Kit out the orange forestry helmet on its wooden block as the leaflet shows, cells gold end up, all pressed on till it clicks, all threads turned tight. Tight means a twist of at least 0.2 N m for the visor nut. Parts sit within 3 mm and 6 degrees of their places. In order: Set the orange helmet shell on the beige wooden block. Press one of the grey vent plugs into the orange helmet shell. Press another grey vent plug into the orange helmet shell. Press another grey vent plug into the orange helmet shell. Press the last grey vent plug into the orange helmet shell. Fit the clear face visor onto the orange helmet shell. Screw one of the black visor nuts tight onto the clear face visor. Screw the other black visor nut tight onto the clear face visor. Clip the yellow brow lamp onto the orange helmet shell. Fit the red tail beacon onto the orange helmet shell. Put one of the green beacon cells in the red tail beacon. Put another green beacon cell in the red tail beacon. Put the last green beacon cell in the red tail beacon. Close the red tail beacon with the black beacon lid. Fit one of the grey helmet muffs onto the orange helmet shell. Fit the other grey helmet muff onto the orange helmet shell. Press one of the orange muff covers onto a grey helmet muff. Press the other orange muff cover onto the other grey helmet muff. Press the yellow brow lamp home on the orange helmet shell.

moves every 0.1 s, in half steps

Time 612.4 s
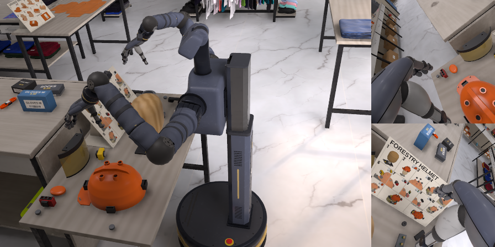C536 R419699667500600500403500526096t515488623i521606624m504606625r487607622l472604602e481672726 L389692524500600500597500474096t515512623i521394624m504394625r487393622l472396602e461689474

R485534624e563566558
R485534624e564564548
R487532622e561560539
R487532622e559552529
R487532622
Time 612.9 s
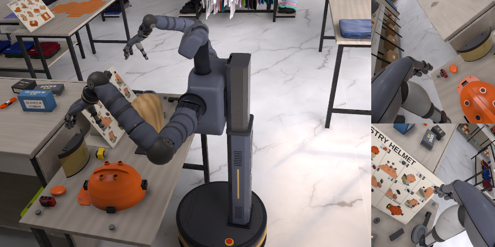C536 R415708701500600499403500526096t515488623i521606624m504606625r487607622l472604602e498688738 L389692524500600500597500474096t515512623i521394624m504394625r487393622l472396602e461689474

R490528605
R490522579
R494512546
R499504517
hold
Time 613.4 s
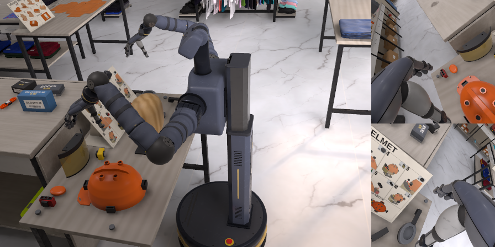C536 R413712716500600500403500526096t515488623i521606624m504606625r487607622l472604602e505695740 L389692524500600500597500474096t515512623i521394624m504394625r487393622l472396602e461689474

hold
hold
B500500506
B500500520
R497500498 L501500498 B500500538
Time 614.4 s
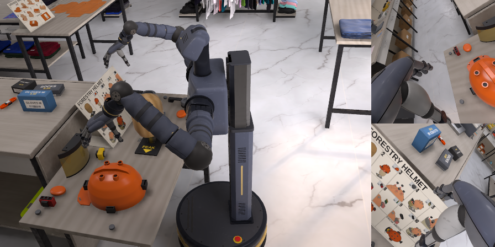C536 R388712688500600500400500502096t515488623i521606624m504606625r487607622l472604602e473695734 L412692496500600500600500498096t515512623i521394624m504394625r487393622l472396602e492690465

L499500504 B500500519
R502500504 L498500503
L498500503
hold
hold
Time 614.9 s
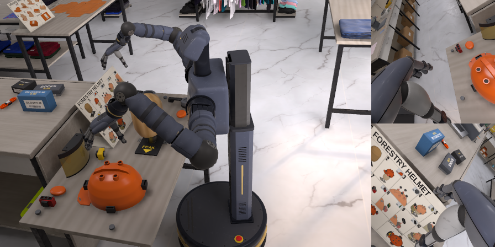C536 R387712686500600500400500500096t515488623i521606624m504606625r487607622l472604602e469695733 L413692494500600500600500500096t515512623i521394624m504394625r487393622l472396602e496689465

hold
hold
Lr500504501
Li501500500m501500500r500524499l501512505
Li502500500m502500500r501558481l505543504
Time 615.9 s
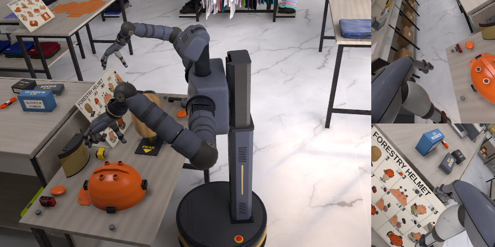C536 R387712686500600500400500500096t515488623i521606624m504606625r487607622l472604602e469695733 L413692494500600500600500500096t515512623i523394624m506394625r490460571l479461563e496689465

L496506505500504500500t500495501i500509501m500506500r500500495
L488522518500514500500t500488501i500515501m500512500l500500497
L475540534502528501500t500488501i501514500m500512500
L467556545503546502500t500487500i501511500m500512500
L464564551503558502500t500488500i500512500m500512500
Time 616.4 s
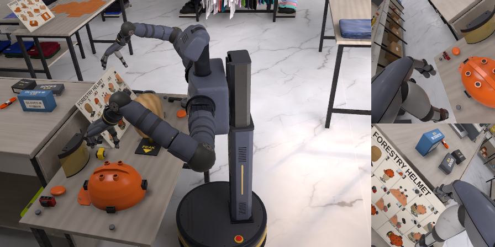C536 R387712686500600500400500500096t515488623i521606624m504606625r487607622l472604602e469695733 L407702502499600501596501474071t515497624i524413625m506409625r490460566l479461559e494691464

L470564550503564502500t500487500i500513500m500512500
L475560547503566502500t500487500i500512500m500512500
L481556543503566502500t500489500i500505500m500512500
L484556543502566504500t500491500i500505500m500505500
L485558542502566504500t500498500m500505500
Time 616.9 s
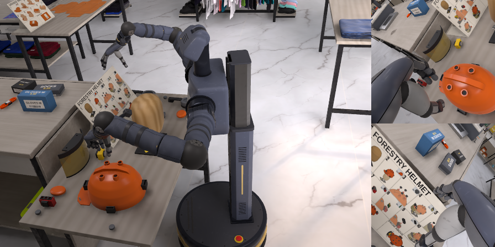C536 R387712686500600500400500500096t515488623i521606624m504606625r487607622l472604602e469695733 L402718515499600503563503423039t515480624i524427625m506425625r490460566l479461559e488689465

L485558542500566503500t500497500
L485562544499566502500t500495499i500503499m500504499
L484566546497566500500t499500500i500501500m500501500
L483572550497566500500t500495499i500503500m500503499r500499500
L483576550497558500500t500501500i500499500m501500500
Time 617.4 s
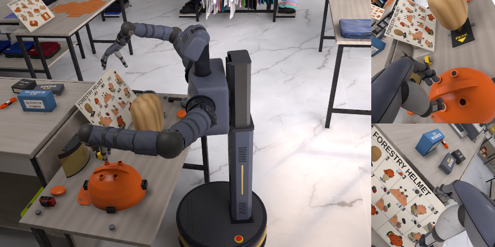C536 R387712686500600500400500500096t515488623i521606624m504606625r487607622l472604602e469695733 L398736528501600501507501400031t515476624i524431625m506430625r490460566l479461559e470681472

L487570538499540502500i500499500
L493554525499522502500m500499501
L498526509502510501500
L500506500502502501500
hold
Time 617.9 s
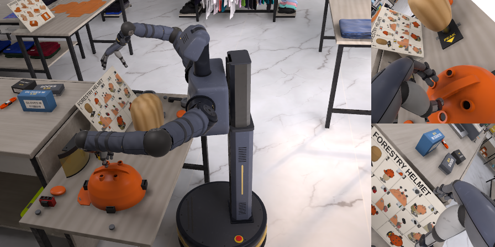C536 R387712686500600500400500500096t515488623i521606624m504606625r487607622l472604602e469695733 L396746532500600500492500400034t515477624i524429625m506429626r490460566l479461559e460682476

hold
L502518501
L502538501
L501542498498500499500
L501536498
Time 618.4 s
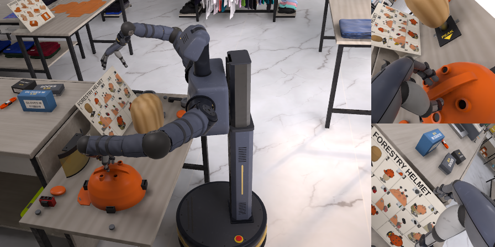C536 R387712686500600500400500500096t515488623i521606624m504606625r487607622l472604602e469695733 L396753532500600500492500400034t515477624i524429625m506429626r490460566l479461559e459684476

L502522501
hold
hold
Lt500497501i500503501m500504500
Lt500496501i500504501m500505500
Lt500495500i500505500m500506500
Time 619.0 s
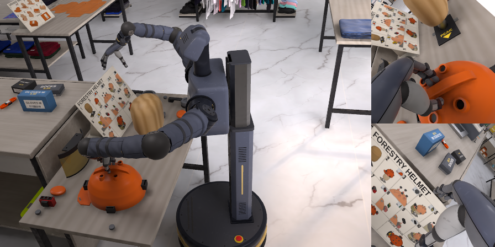C536 R387712686500600500400500500096t515488623i521606624m504606625r487607622l472604602e469695733 L396754532500600500492500400029t515475625i524431626m506432626r490460566l479461559e458685476

Lt500494500i500507500m500505500
Lt500494500i500507500m500505500
Li500507500m500505500
Lt500500499i500508499m500501499
Lt501489497i499507498m500505498
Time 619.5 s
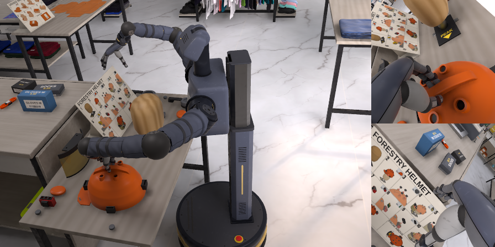C536 R387712686500600500400500500096t515488623i521606624m504606625r487607622l472604602e469695733 L396754532500600500492500400020t515472625i525438627m506437626r490460566l479461559e458685476

L500502497t503472489i497514494m500512494r500500497l500499498
Lt505457480i496521491m499519491l501500497
Lt506455476i496523489m499520489r500500497l501499497
Lm498521489r500500497l501499498
Lr500500497l501500498
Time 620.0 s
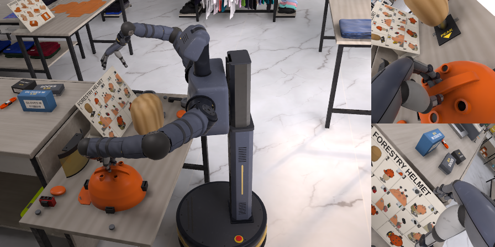C536 R387712686500600500400500500096t515488623i521606624m504606625r487607622l472604602e469695733 L396754532500600500492500400015t517470625i531441625m511439624r490460562l479460556e459685476

Li489520491r500500497l500500498
Lr500500497l500500498
L500496500
L499474502500498500500t507456476i492522490r500499497l500499498
L496442502500496500500
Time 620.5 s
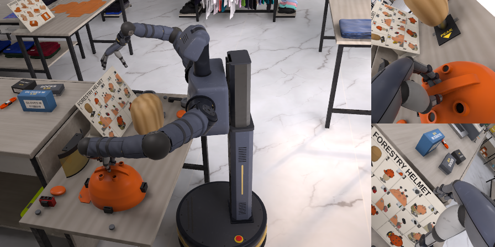C536 R387712686500600500400500500096t515488623i521606624m504606625r487607622l472604602e469695733 L396754532500600499492499400015t515469624i528440625m511438625r490460559l479460553e459684476

L486412504502488501500
L477396507500478500500t509456476m493523488r499499499l500499499
L469392506500470500500t511456475m493524487l500499499
L465394508500466500500
L464396507500462500500t513455475r500499499
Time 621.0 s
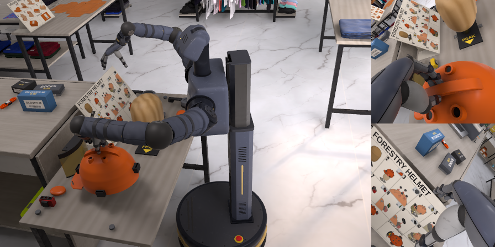C536 R387712686500600500400500500096t515488623i521606624m504606625r487607622l472604602e469695733 L389727533500600500514500401014t513469624i530443625m510437626r490458557l478458551e462675478

L464396507499460502500e501466518
L463396508499460502500e498468522
L461398507500460500500e492468527
L459398506500460500500t513455475i489521490r500499500e485472529
L459398506500462500500e479478529
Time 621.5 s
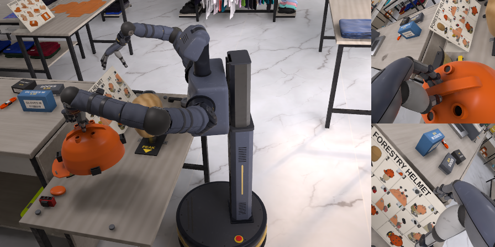C536 R387712686500600500400500500096t515488623i521606624m504606625r487607622l472604602e469695733 L380702535500600500547500412015t514470624i530442625m510438625r490457556l478458551e460666485

L462396503500464500500e474476536
L464400500499468502500e469476542
L470414496499476502500t505454474i495525488m497517490
L477434494500486500500t501454475m497514491
L488460496500494500500t498455476e483494522
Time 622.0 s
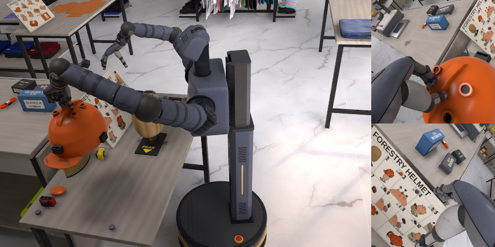C536 R387712686500600500400500500096t515488623i521606624m504606625r487607622l472604602e469695733 L370675535500600500570500429013t527469624i523437626m507444623r490457556l478458551e453660496

Le492502504
Lt495458477i497530487m503509496
hold
Lt494458476m503510495
Lt493458477
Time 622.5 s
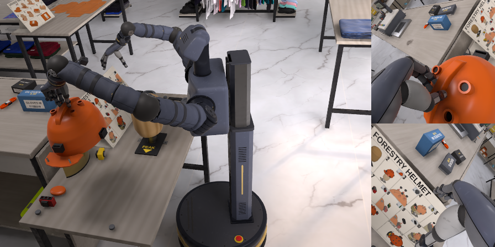C536 R387712686500600500400500500096t515488623i521606624m504606625r487607622l472604602e469695733 L369674534500600500571500429012t527467624i521436626m504445623r490457556l478458551e452660496

hold
L502496501t491459477
hold
Lt491459477i498530487m502513493
hold
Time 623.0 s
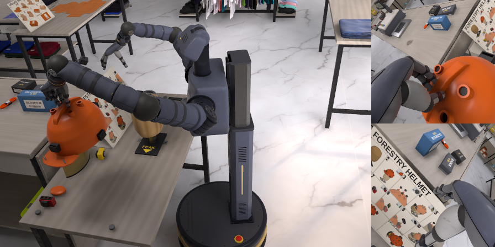C536 R387712686500600500400500500096t515488623i521606624m504606625r487607622l472604602e469695733 L369674534500600500571500429014t523467624i522436627m504442624r490457556l478458551e452660496

Lt492459477i497529487m501516491
Li495526488m498517491 B500500495
Li495523490m497520490 B500500482
Lt508458478i494518492m496524488 B500500466
R503500505 L502496507t517460480i494511495m495527486 B500500460
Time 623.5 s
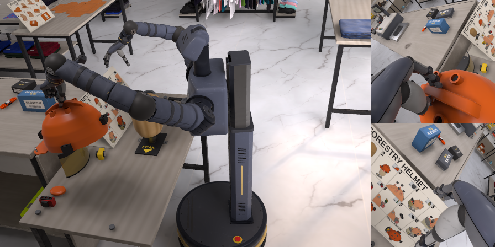C536 R391712691500600500400500505096t515488623i521606624m504606625r487607622l472604602e476695735 L366674541500600500567500426007t497464620i525449623m512435626r490457556l478458551e447660499

L501496508t524463482i496508496 B500500467
Lt527464482i497509495m493529484 B499500484
R499498494 L502498491t527462481 B495500498
Lt524460479i496516492m497529484 B486500503
Li496520491m497527485 B476500502
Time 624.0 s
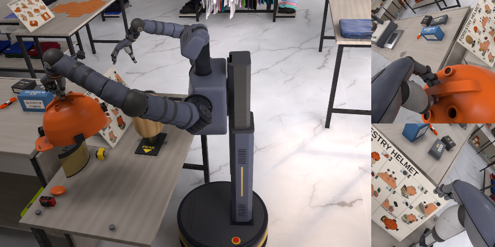C536 R399712699500600500401500511096t515488623i521606624m504606625r487607622l472604602e486695737 L364675550501600500563499422015t509468624i524440626m507436626r490457556l478458551e444660503

L510492503 B466500500
Li495525489m499522488 B457500499
B450500499
Lt506457476i496526488 B444500500
Lt502457476m498519489 B438500500
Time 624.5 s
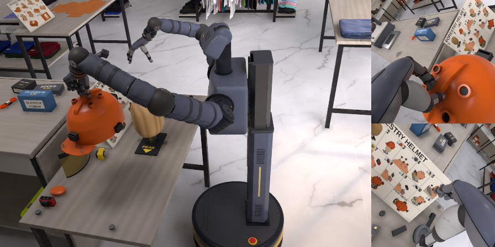C536 R423712696500600500401500511096t515488623i521606624m504606625r487607622l472604602e510695734 L389674548500600500563500422013t525468624i518438626m506443623r490457556l478458551e468660501

Lt496458477i502527488m499515491 B434500500
B433500500
Lt493458477i498526488m496516491 B432500500
B433500500
B436500500
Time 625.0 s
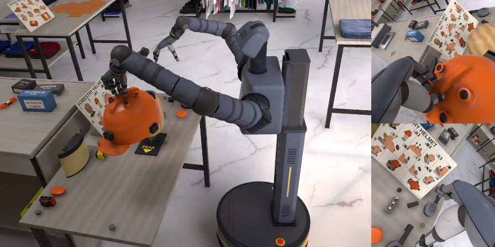C536 R460712692500600500401500511096t515488623i521606624m504606625r487607622l472604602e547695730 L426674544500600500563500422014t521469624i523438626m500442623r490457556l478458551e504660497

B440500500
Lt497457477i496525489 B446500500
B453500500
B461500500
Lt499454476i491518491m505518490 B470500500
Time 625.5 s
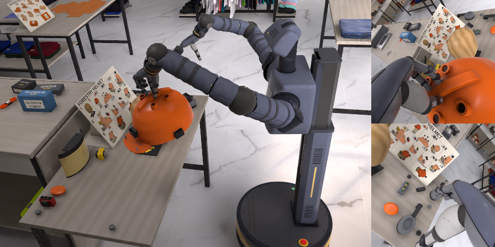C536 R488712689500600500401500511096t515488623i521606624m504606625r487607622l472604602e574695727 L454674541500600500563500422016t513472625i530444625m500440624r490457556l478458551e532660494

Lt503454476i491514493m505520489 B479500500
Lt506454476i492516493 B489500500
Li496517492m498521490 B497500495
Lt514457478m496522489 B501500483
Lt518457478m499524487 B501500467
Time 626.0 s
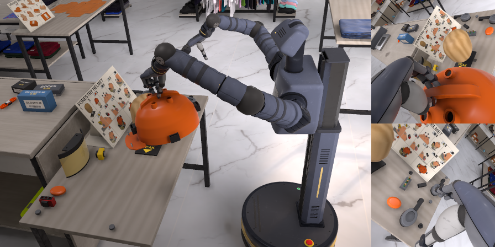C536 R495712690500600500401500513096t515488623i521606624m504606625r487607622l472604602e583695727 L458674543500600500561500421014t504469623i523442625m503437626r490457556l478458551e535660494

R503500505 L502496507 B500500452
Li496519491 B500500441
R506498505 L505494507t515457477m500524487 B500500434
B500500431
L500498500 B500500433
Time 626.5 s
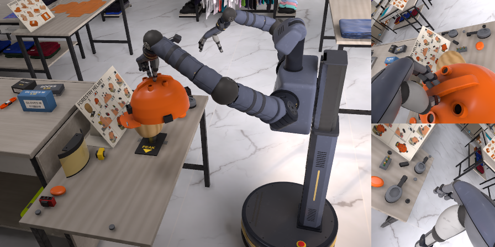C536 R517712712500600500405500532096t515488623i521606624m504606625r487607622l472604602e614695730 L452674574500600500544500410015t510469624i523440625m506438625r490457556l478458551e516660514

Lt512456477i496522491m498522489 B500500439
B500500449
L502496497 B500500462
R500500497 B500500478
R498500496 L498498493
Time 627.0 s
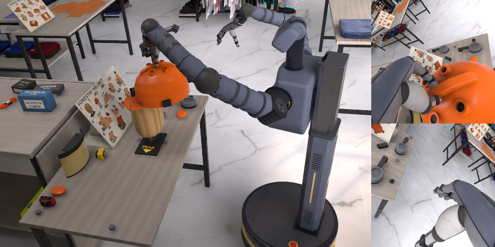C536 R543712728500600500413500550096t515488623i521606624m504606625r487607622l472604602e638695727 L452674606500600499526499403016t513471624i518441625m509440624r490457556l478458551e504660531

R497498495 L499498492
hold
hold
hold
hold
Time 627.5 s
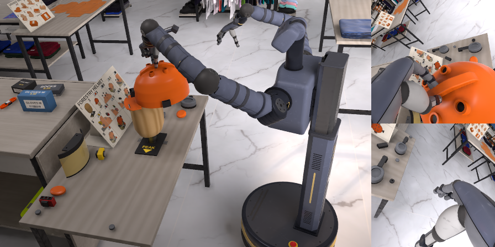C536 R543712727500600500413500550096t515488623i521606624m504606625r487607622l472604602e638695727 L452674605500600500526500403016t513471624i518441625m509440624r490457556l478458551e504660530

R501494498 L501492498
R501482498e500484500 L501480498e500482500
R500468500e500468500 L501466498e500466500
R503458500e500458500 L503454500e500458503
R503450500e497456500 L503446500e501456508
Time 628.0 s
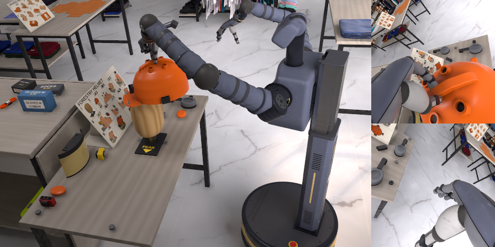C536 R543706727500600500413500550096t515488623i521606624m504606625r487607622l472604602e637689727 L452668605500600500526500403016t513471624i518441625m509440624r490457556l478458551e505654531

R500448500e497456500 L502446501e501454508
R500456500e500458500 L500454500t510455476i501521490m496521488e500456503
R501460498e500458500 L500458500e500458500
R501460498e500458500 L501458498e500458500
R501460498e500460500 L503456500i503523489m499518490e500458500
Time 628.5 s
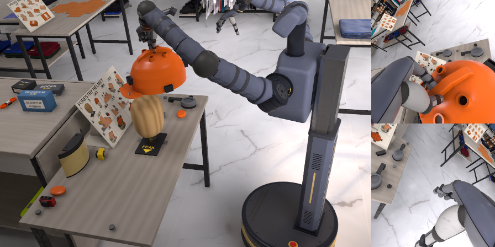C536 R543693727500600500413500550096t515488623i521606624m504606625r487607622l472604602e637677727 L452655605500600500526500403015t517471625i516441625m506441623r490457556l478458551e505642531

R500458500e500458500 L503454500t505453475m499517491e502458501
R502460501e500460500 L503456500t503454475i501524489m500515492e502458501
R503460500e500462500 L503458500t499454476i495519492m502512494e500460500
R503460500e500460500 L500460500i495517493m499518491e500460500
R500460500e500458500 L500458500t502455475i497521491m502516491e500458500
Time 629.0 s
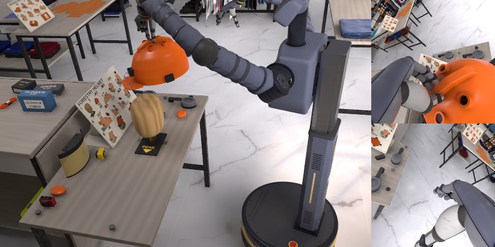C536 R543683727500600500413500550096t515488623i521606624m504606625r487607622l472604602e637666727 L452645605500600500526500403015t519470625i523439626m503441624r490457556l478458551e505631531

R500466500e503460500 L501462498e500460497
R501478498e504470501 L503474500t500456476i497523490m503516492e499470494
Lm499520489
R502498501
Lm502518491
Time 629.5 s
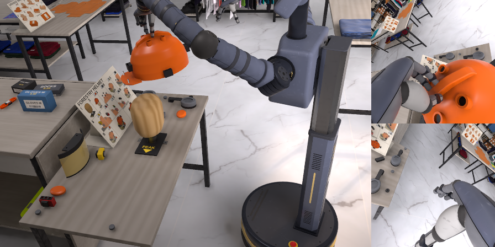C536 R543678727500600500413500550096t515488623i521606624m504606625r487607622l472604602e638660727 L452639605500600500526500403015t516469624i521438626m499441624r490457556l478458551e504625530

L500496500t502457477i499524490m506515493
hold
Lt500457477i496521491m502518491
R501510498e500510500 L503506500t504456476i491511495m498524487e502510501
R501526498e500528500 L501524498t511458478i493508497m498528485e502526501
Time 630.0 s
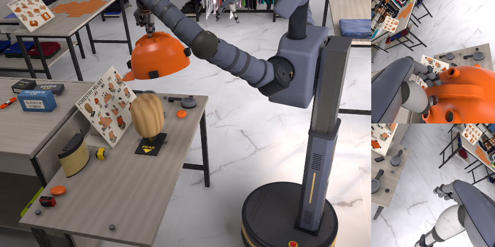C536 R543677727500600500413500550096t515488623i521606624m504606625r487607622l472604602e638661727 L452639605500600500526500403014t506468623i527444625m506434626r490457556l478458551e504626530

R500542500e500542500 L500540500t515459478i495514494e500540500
R500550500e503546500 L500548500i496516493e500544497
R502550501e503546500 L502548501t513459478i496518492m500526486e500544497
R503542500e502542501 L503540500i496520491m501523487e500542500
R501536498e500540500 L503534500e500540503
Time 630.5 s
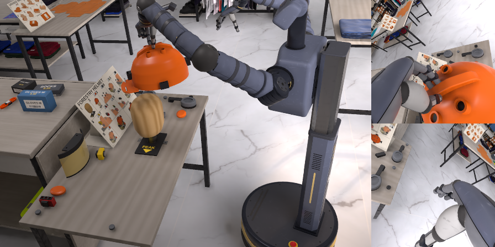C536 R543691727500600500413500550096t515488623i521606624m504606625r487607622l472604602e638673727 L452653605500600500526500403016t514469624i527439626m507438625r490457556l478458551e504638529

R501528498e497536500 L501524498e501536508
L501510498e502520507
Lt507456476i493519492m498523487
hold
hold
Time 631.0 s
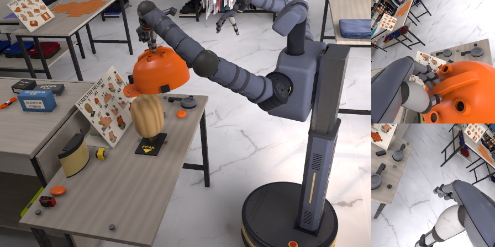C536 R543694727500600500413500550096t515488623i521606624m504606625r487607622l472604602e637677727 L452656605500600500526500403016t514469624i525439626m505438625r490457556l478458551e505643530

Li495522490m499522488
B500500499
B500500489
Lt507456476i495521491m496523487 B500500473
R505500504 L503496505 B500500455
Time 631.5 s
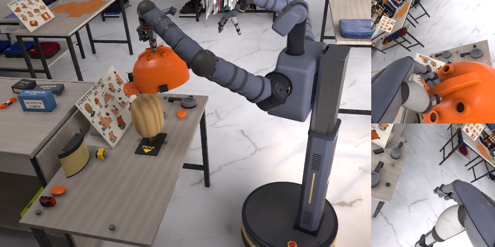C536 R545694728500600500414500552096t515488623i521606624m504606625r487607622l472604602e642677726 L452657608500600500524500403015t515469624i525440625m510438625r490457556l478458551e502643534

B500500443
R506502505 L507496508t508456476m500521489 B500500439
Li497523490m501519490 B500500442
B500500452
B500500468
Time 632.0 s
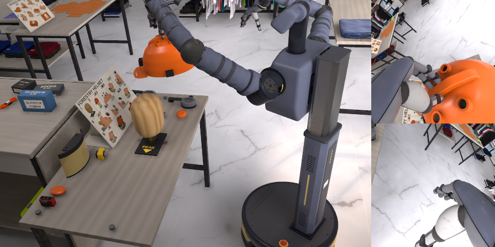C536 R579695740500600500428500570096t515488623i521606624m504606625r487607622l472604602e670678717 L461657644500600499502499400015t517470625i529440625m504439624r490457556l478458551e493643558

R498498496 Lt505456476i492519492m501520490 B500500487
R495498496 L495498493
hold
hold
Lt505455476i493521491
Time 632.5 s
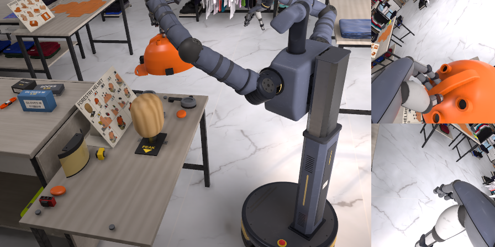C536 R581694740500600500430500571096t515488623i521606624m504606625r487607622l472604602e673677715 L461657646500600500499500400016t517470625i527439626m503439625r490457556l478458551e492643561

hold
hold
Lt505456476i496523490
hold
hold
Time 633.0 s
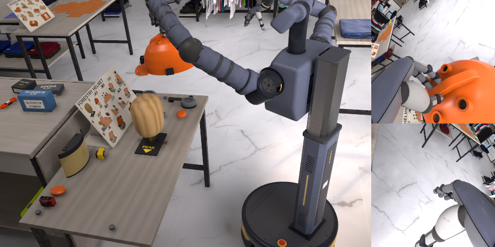C536 R581695740500600500430500571096t515488623i521606624m504606625r487607622l472604602e673677715 L461657647500600500500500400015t516470625i530441625m503439625r490457556l478458551e492643561

L486510489500488500500t504455476i490519492
L469522475502474501500
L459526468502464501500
L459526468503460500500t507455476i494522490m502520489
L464524471503458500500
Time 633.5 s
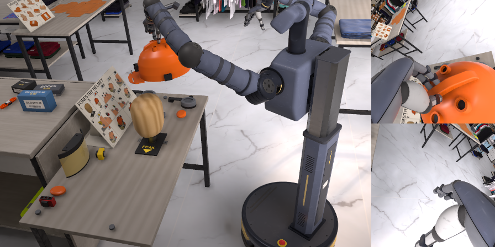C536 R581694740500600500430500571096t515488623i521606624m504606625r487607622l472604602e673677715 L453663641500600501524501403016t515469624i522439626m505439625r490457556l478458551e492644552

L469520475502456501500
L472516475499456502500
L472516475499456502500
L472516475500458503500
L470516473500458503500
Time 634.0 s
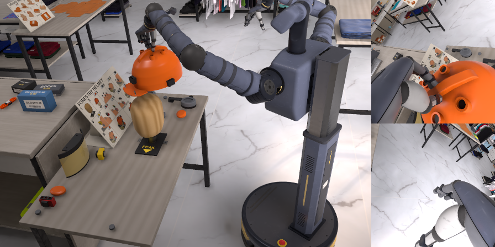C536 R581695740500600500430500571096t515488623i521606624m504606625r487607622l472604602e673677715 L444669634498600501561502420016t515470625i519440625m508440624r490457556l478458551e494643546

L470514473499456502500
L473514473498456503500
L473516473498458503500
L472518470498458503500
L469524465498458503500
